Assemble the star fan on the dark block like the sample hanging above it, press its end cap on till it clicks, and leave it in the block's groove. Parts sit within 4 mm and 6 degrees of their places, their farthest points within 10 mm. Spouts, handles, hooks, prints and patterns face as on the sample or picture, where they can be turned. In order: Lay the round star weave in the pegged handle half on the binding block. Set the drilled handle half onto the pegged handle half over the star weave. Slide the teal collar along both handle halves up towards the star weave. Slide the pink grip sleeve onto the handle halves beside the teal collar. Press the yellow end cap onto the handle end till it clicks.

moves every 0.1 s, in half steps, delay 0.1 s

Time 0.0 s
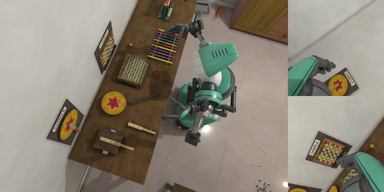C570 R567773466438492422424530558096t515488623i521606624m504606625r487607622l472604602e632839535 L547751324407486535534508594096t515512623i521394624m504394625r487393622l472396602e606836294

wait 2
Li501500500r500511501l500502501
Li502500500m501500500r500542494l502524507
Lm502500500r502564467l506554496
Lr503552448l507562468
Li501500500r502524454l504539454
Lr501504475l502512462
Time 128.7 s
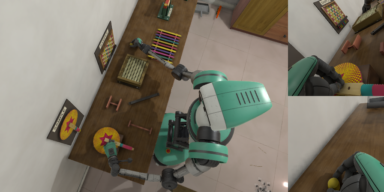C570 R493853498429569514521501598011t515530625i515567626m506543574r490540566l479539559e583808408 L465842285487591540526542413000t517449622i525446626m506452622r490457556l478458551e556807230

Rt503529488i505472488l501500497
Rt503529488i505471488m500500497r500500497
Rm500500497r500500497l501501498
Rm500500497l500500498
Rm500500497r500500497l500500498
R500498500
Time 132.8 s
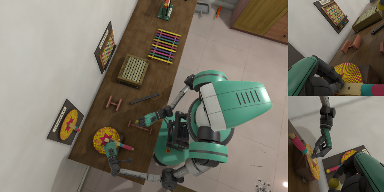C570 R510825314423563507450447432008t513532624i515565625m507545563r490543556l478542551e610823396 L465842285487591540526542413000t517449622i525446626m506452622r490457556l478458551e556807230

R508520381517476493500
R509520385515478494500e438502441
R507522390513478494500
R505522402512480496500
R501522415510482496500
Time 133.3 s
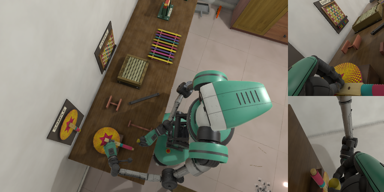C570 R513830284425567502463460416008t514532624i515565625m507545563r490543556l478542551e595824380 L465842285487591540526542413000t517449622i525446626m506452622r490457556l478458551e556807230

R496520438508486497500
R494518458506488497500
R497512480504492497500
R497504494
hold
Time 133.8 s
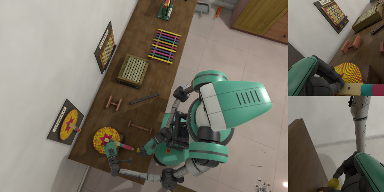C570 R513834272426568498471466411008t514532624i515565625m507545563r490543556l478542551e588823371 L465842285487591540526542413000t517449622i525446626m506452622r490457556l478458551e556807230

hold
hold
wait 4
R496518501500502500500
R494536501500506500500
R492550499500506500500
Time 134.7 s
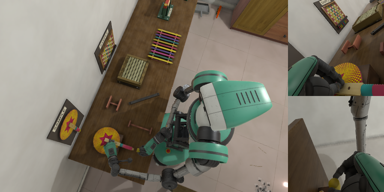C570 R512835272427568498470466411008t514532624i515565625m507545563r490543556l478542551e588823371 L465842285487591540526542413000t517449622i525446626m506452622r490457556l478458551e556807230

R490548500500506500500
R486534502t505529488
R481514505500502500500
R479504507
R481500507
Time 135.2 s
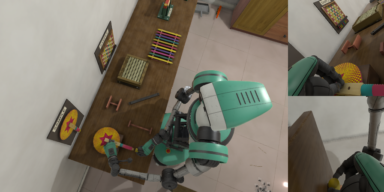C570 R509845273427568502466466412008t514532624i515565625m507545563r490543556l478542551e591824369 L465842285487591540526542413000t517449622i525446626m506452622r490457556l478458551e556807230

R483500505
R484500504
R490502502
R494502501
hold
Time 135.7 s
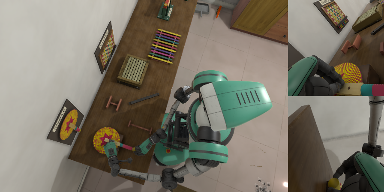C570 R505845274427568502466466412008t515532624i515565625m507545563r490543556l478542551e589823369 L465842285487591540526542413000t517449622i525446626m506452622r490457556l478458551e556807230

hold
R494500503
R488500504
R486502504
R484502504
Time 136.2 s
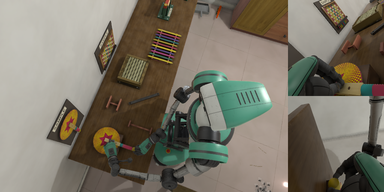C570 R504845274427568501466466412008t515532624i515565625m507545563r490543556l478542551e588823369 L465842285487591540526542413000t517449622i525446626m506452622r490457556l478458551e556807230

R481502507
R479502509
R479504509
hold
hold
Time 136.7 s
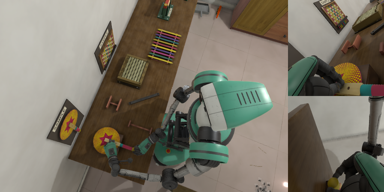C570 R504844274427568501467465412008t517531624i516565625m507545563r490543556l478542551e587823370 L465842285487591540526542413000t517449622i525446626m506452622r490457556l478458551e556807230

R485504508500504500500 L498514500
R489504506
R492504503
R494504503
hold
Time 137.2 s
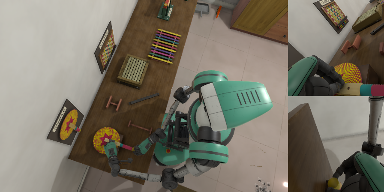C570 R504845274427568501466465412008t516531624i516565625m507545563r490543556l478542551e588823369 L465842285487591540526542413000t517449622i525446626m506453622r490457556l478458551e556807230

hold
hold
R498504502
R502504502
R502504500
L500512500
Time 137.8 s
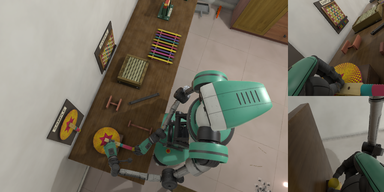C570 R504845274426568502466465413008t514532624i515565625m507545563r490543556l478542551e589823369 L465842285487591540526542413000t517449622i525446626m506453622r490457556l478458551e556807230

R500502500
hold
Rt503523492i503478493 L500508500t500490495m499504499
Rt501508498i501492498 L500492500t499500499i498502498m500496501r500501502l500501501
Rt500499500i500501500 L502470498t499517502i500488500m501484502r500501503l501501502
Rt500499500 L507444481t499529503i500482500m501472503r500502508l501502507
R500496500t500499500i500502500 L514428461i499482500m501477503r500502507
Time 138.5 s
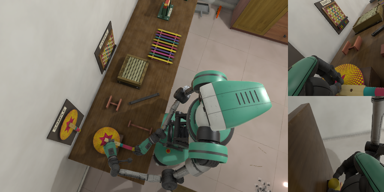C570 R504845274427568502466466413011t514529624i515566625m507545563r490543556l478542551e589823369 L465838285488591540527542413000t517453622i525440626m506446623r490458558l478459553e556807229

R508486499t500498500i500502500e493498507 L518428449t499523501i499487499m500484501
R514472500t500493500i500506500m500500502r500499501l500499501e493498509 L518436447r500501503l500501502
R520458501t501488500i500511500m500499506r500497503l500500503 L513452455
R522444499i500508500r500498506l500499503 L510466470t500502500i500499500l500500501
R520432499i500504500m500500506l501498506 L506484485
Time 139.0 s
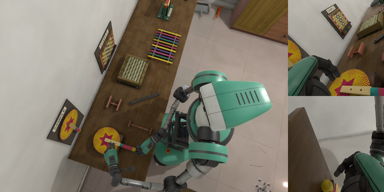C570 R508838274427568502466465413024t514521625i515575625m507544567r490541558l478541553e588823370 L469822272487591540527542413044t515483624i524424625m506424625r490460566l479461559e559803219

R516422500m500500506r500500503
R512426500r500500502l500500503
R510436500r500500502l500500502
R508452499r500500502
R506466499r500500502l501499502
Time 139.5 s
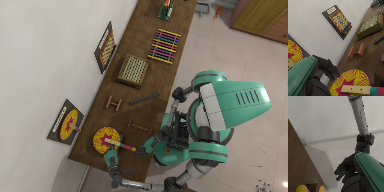C570 R511821274427568502466465413029t515517624i515577625m507544574r490540563l478540558e585822369 L469821271488591540527542413044t515483624i524424625m506423625r490460566l479461559e560802218

R504482499r500500502
Rr500500502
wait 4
R502498500
hold
hold
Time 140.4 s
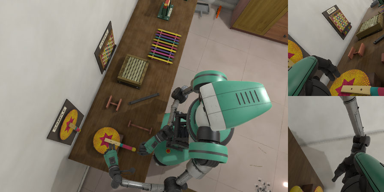C570 R512817274427568502466466413029t515517624i515577625m507544574r490540566l479539560e584822368 L469821271488591540527542413044t515483624i524424625m506423625r490460566l479461559e560802218

hold
hold
hold
hold
hold
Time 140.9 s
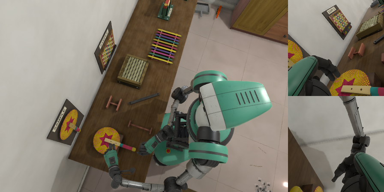C570 R512817274427568502466466413029t515517624i515577625m507544574r490540566l479539560e584822368 L469821271488591540527542413044t515483624i524424625m506423625r490460566l479461559e560802218

hold
hold
hold
hold
hold
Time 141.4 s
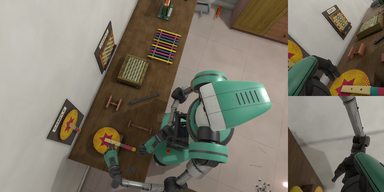C570 R512817274427568502466466413029t515517624i515577625m507544574r490540566l479539560e584822368 L469821271488591540527542413044t515483624i524424625m506424625r490460566l479461559e560802218

done
